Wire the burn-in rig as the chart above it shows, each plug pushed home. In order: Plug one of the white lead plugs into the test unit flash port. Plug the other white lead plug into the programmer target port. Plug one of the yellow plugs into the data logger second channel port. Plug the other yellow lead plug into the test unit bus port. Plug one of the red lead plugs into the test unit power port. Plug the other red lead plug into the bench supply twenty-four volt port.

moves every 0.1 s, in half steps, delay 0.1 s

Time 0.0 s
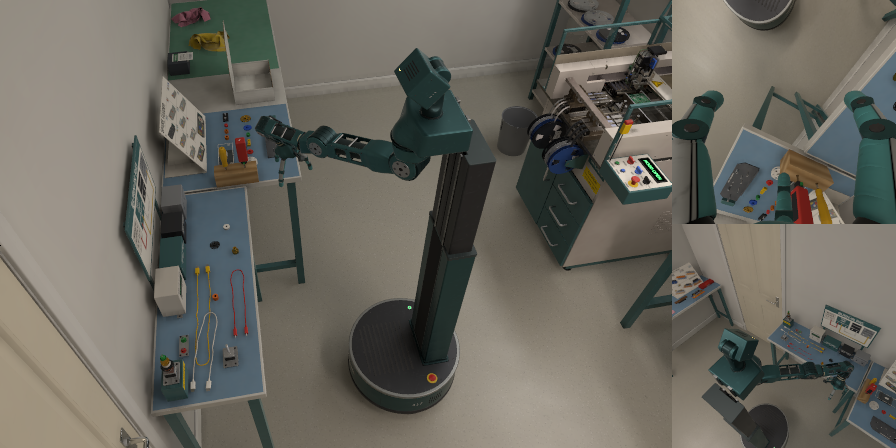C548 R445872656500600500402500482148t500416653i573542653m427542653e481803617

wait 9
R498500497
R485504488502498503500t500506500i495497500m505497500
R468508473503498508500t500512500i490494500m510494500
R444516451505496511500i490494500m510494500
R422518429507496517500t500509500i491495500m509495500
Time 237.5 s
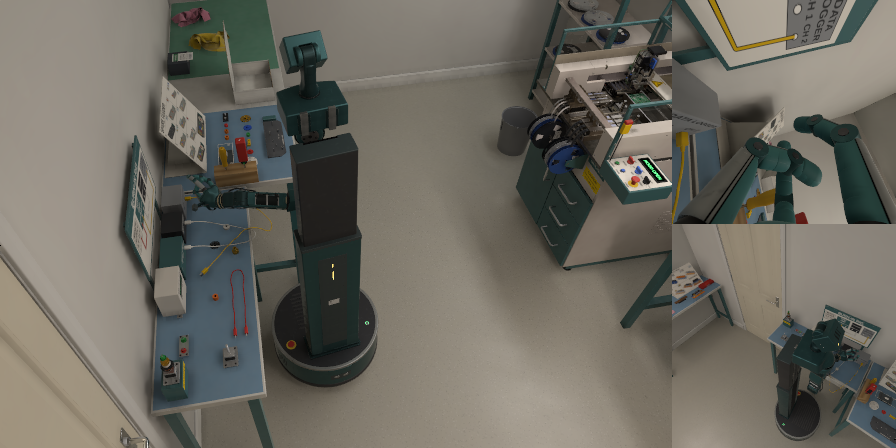C548 R347874643424488564554433551032t500529607i519511652m481511653e465880626

R502494489432496499500
R503494491433496497500
R502496492433494494500
R502496492433490494500
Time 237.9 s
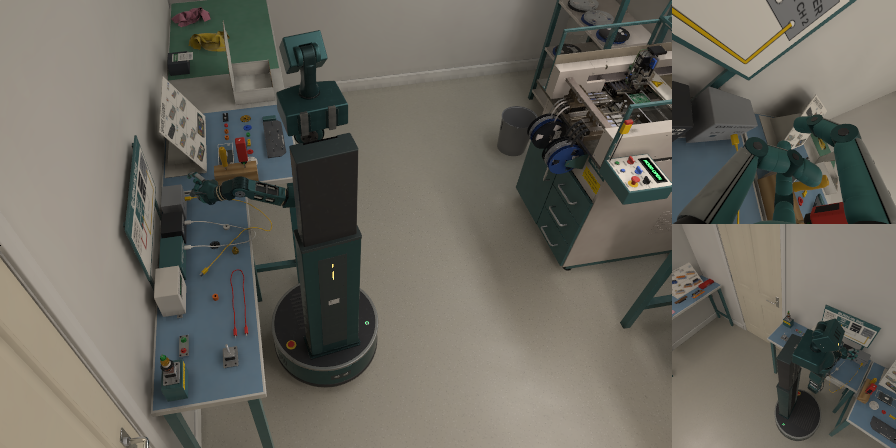C548 R348874641423521560550464578032t500529607i519511652m481511653e462880626

R501496490433488494500
R501496490434486491500
R501496490435482488500
R503498491438478486500
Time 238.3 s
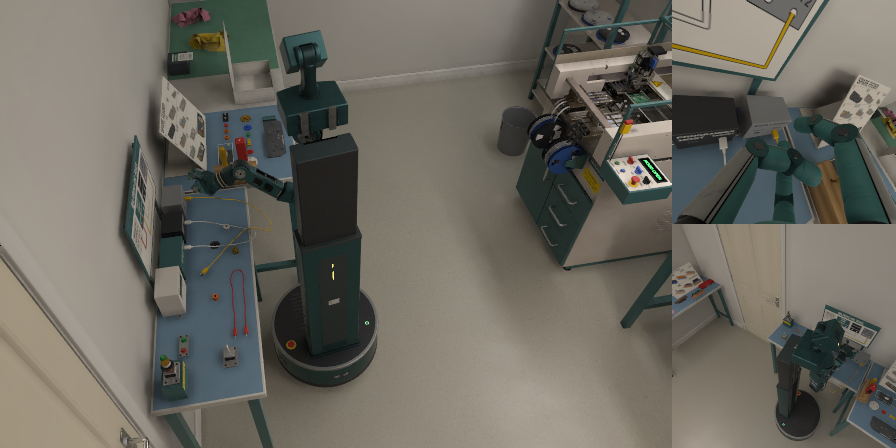C548 R348874638420550534541502591032t500529607i519511652m481511653e458879628

R502498492441474487500
R501502490440472485500
R499510491440470482500
R495534489446474476500
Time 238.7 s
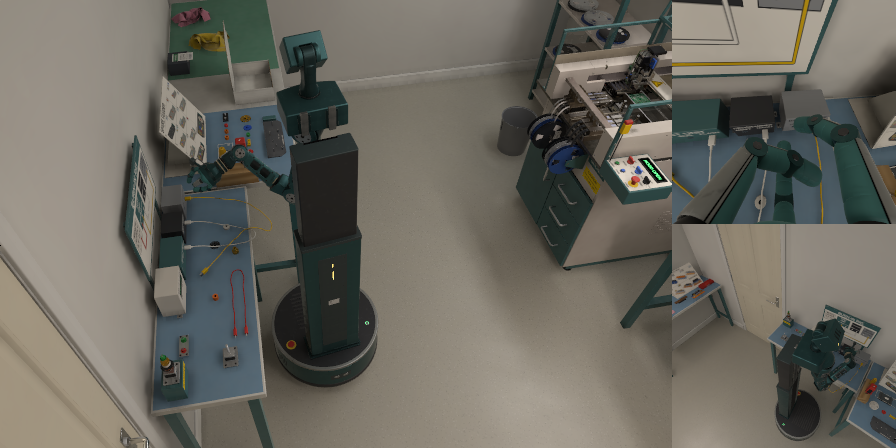C548 R349875635424565494525538589032t500529607i519511652m481511653e450878634

R491560487451478470500
R487588484461486466500
R486602486472494466500
R488592486482498469500
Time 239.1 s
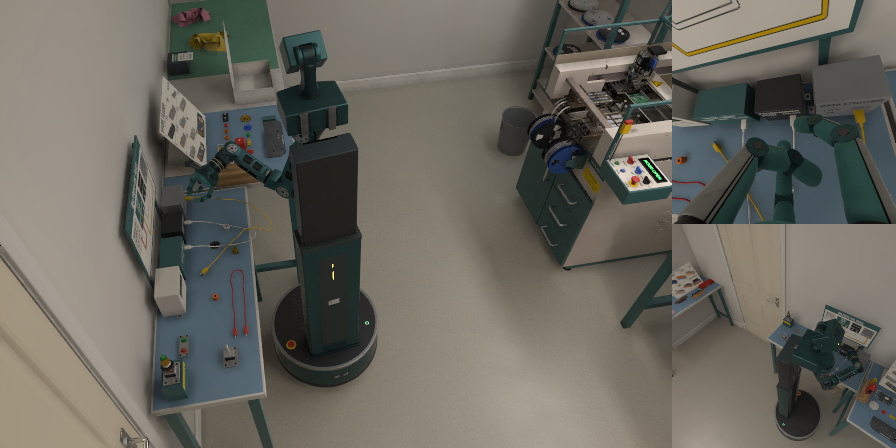C548 R347892632443575466528557578032t500529607i519511652m481511653e443875639

R491568489489500476500
R496538493496500486500
hold
hold
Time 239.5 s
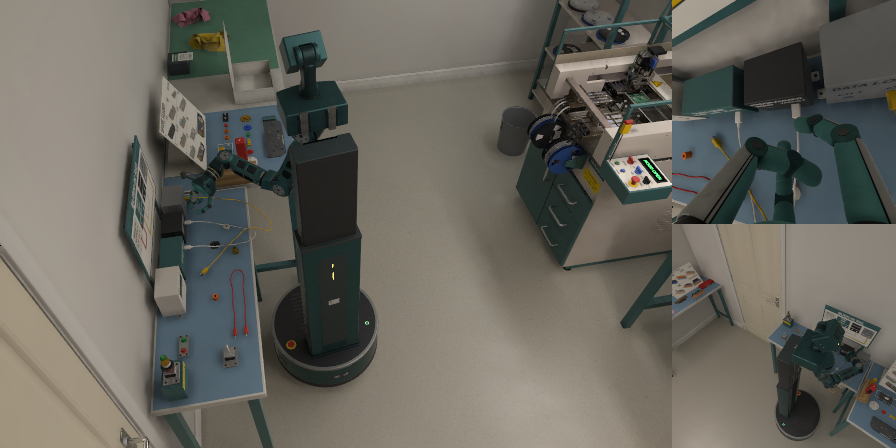C548 R346901630452579462534557575032t500529607i519511652m481511653e440874639

hold
B497500500
B488500500
B474500499
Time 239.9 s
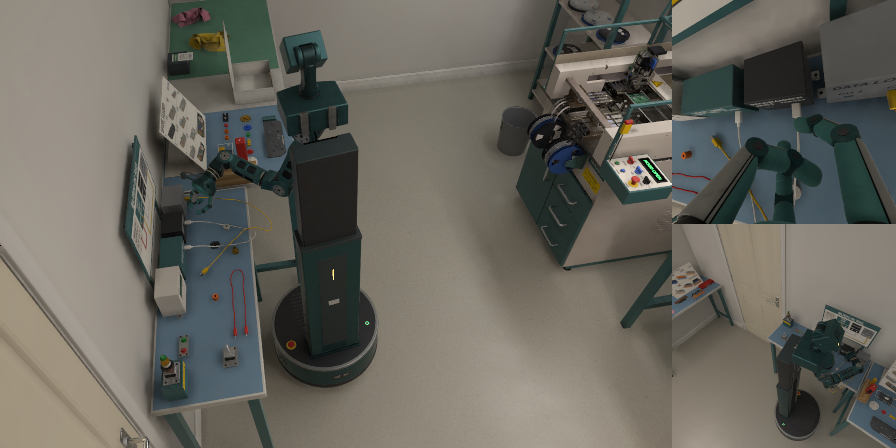C548 R346901629452579462534557575032t500529607i519511652m481511653e440874638

B460500499
B449500499
R503498491 B441500499
B437500498
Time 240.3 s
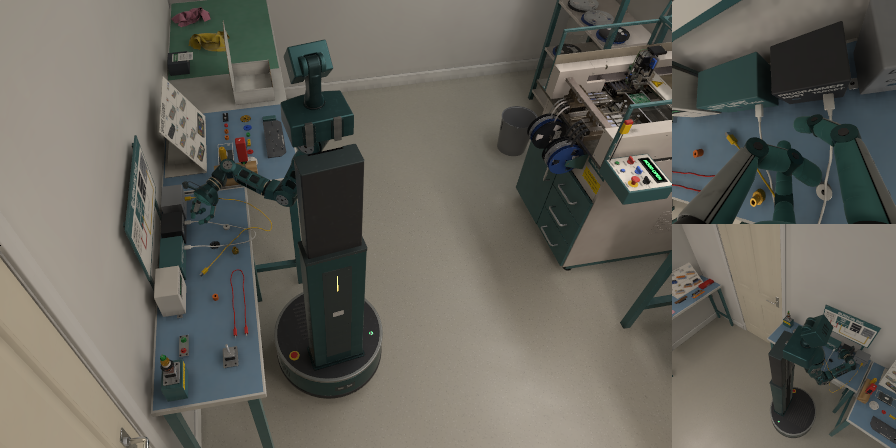C548 R352901610452579462534557575032t500529607i519511652m481511653e446874619

B435500498
B437500498
B442500499
B449500499
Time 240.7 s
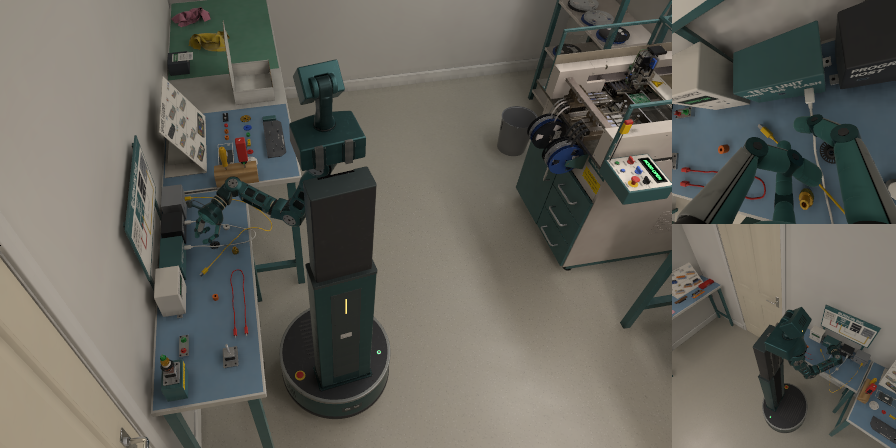C548 R360901586451579463534557575032t500529607i519511652m481511653e454874594

B460500499
B473500499
B488500499
hold
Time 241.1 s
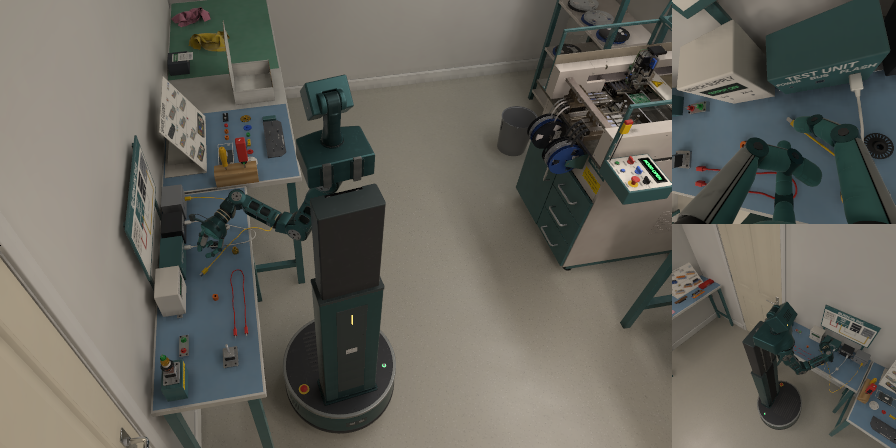C548 R365901573451579463534556575032t500529607i519511652m481511653e458874582

hold
hold
hold
hold
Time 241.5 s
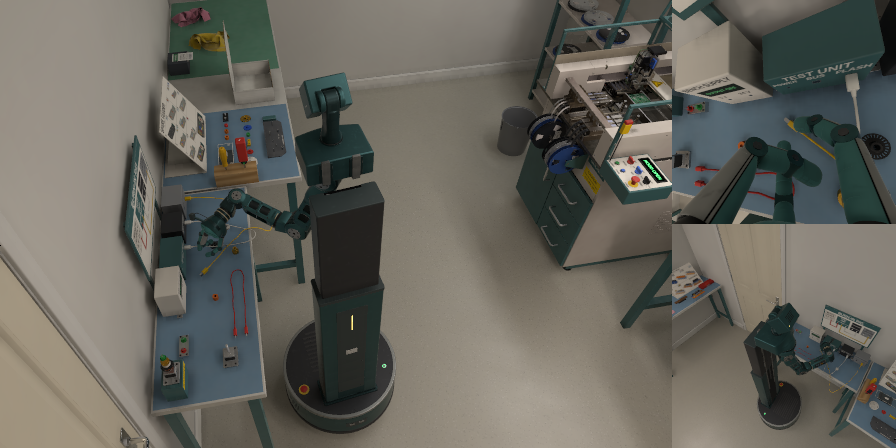C548 R364901575451579463535557575032t500529607i519511652m481511653e458874583

R493516493495502489500
R484538491489504476500
R479552490486504471500
R481556489487504473500
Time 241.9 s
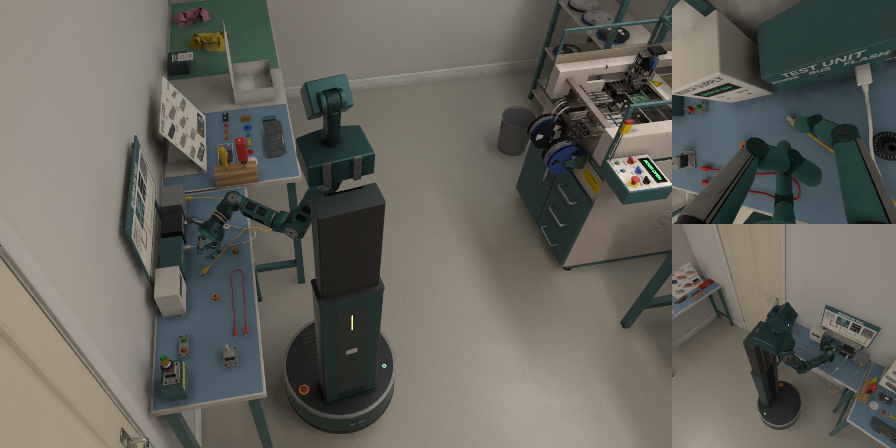C548 R362908573461582458543556570032t500529607i519511652m481511653e453872584

R487554492492502481500
R497544495
R502526499
R503508501500502500500
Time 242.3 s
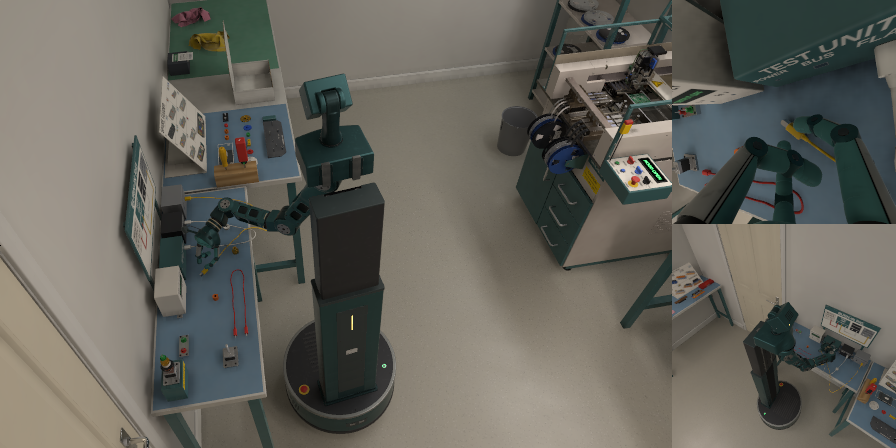C548 R361917571468584456549555568032t500529607i519511652m481511653e448869585

hold
R498500501
hold
hold
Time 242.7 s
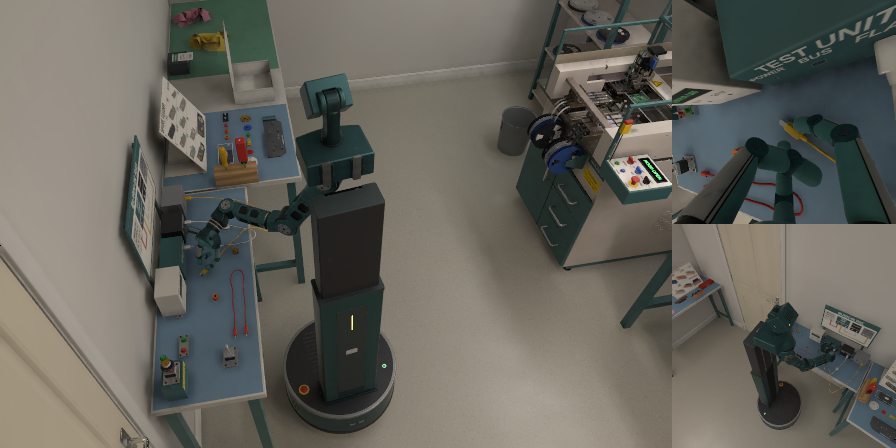C548 R360917572468584456549555568032t500529607i519511652m481511653e449869585

hold
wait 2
R501500502
hold
hold
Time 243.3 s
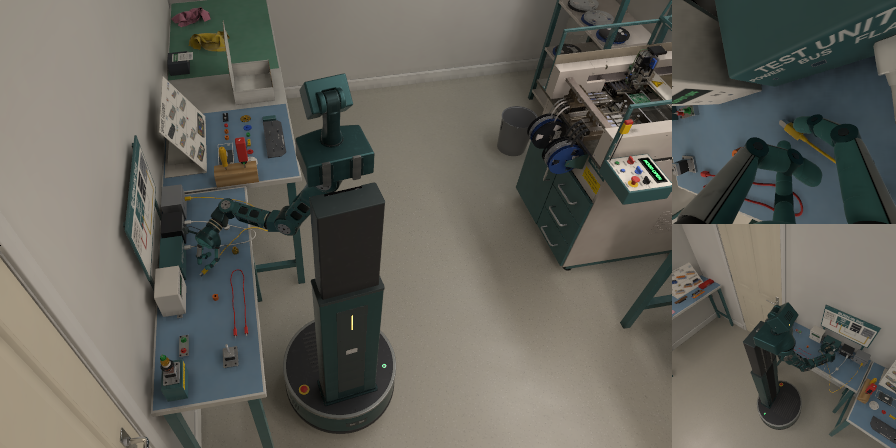C548 R361917572468584456549555568032t500529607i519511652m481511653e449870585

hold
R498512494500494500500
R497522488500488500500
R498528489500490500500
R496526498
